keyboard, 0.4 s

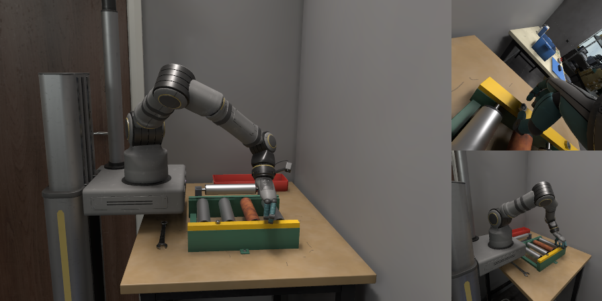R 120 387 915, 1 100 1, -1 1 -100, 15, tips 14 20 91, 14 59 92, 6 37 63. Base. Camera 465, 0 21 98, 100 -1 0

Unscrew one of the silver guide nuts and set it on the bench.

> w2 e47
